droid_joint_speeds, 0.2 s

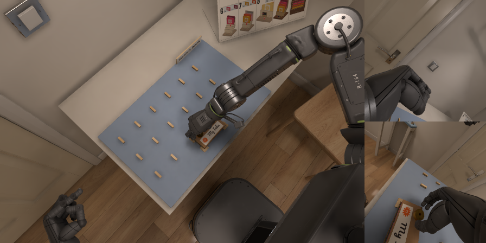R joints 112 35 -135 115 94 -17 0, 446 -58 55, 0 -1 -100, 31 95 -1, 33, tips 13 17 104, 20 62 105, 5 62 105, -8 35 53, -18 33 49. L joints 8 58 17 115 104 -41 61, 504 291 340, 25 -97 1, -97 -25 1, 0, tips 18 -37 67, 15 -40 105, 5 -37 63, -8 -34 56, -19 -32 50. Torso joints 705. Camera 342 179 868, 20 -26 -94, -74 -67 3

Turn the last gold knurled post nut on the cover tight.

[-0.68, 0.17, 0.89, -0.42, 0.86, -1.02, -1.90, 0.59, 0.000, 0.000, 0.000, 0.000, 0.000, 0.000, 0.000, 0.000, 0.000, 0.000, -0.002, 0.010, -0.001, -0.002, 0.005, 0.00, 0.00, 0.01, 0.00, 0.01, -0.01, 0.00, 1.00, 0.000, 0.000, 0.000, 0.000, 0.000, 0.000, 0.000, 0.000, 0.000, 0.000, 0.000, 0.000, 0.000, 0.000, 0.000, -0.003]
